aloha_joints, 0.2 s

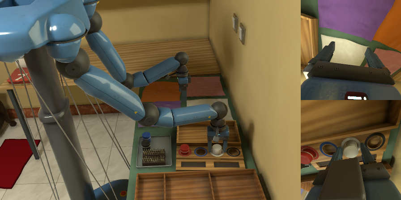R joints -12 34 52 0 -86 -70, 615 -105 826, 0 0 -100, 99 -14 0, 58. L joints 9 14 97 0 -111 -9, 507 287 900, 0 0 -100, 0 100 0, 94. Torso joints 725. Base. Camera 345 -1132 1798, -1 84 -54, 100 -4 -9
[0.165, 0.242, 1.691, 0.000, -1.933, -0.165, 1.00, -0.204, 0.589, 0.916, 0.000, -1.503, -1.225, 0.62, 0.725, 0.000, 0.000, 0.000]

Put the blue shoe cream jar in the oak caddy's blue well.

[0.165, 0.242, 1.692, 0.000, -1.934, -0.165, 1.00, -0.205, 0.580, 0.966, 0.000, -1.544, -1.225, 0.62, 0.725, 0.000, 0.000, 0.000]
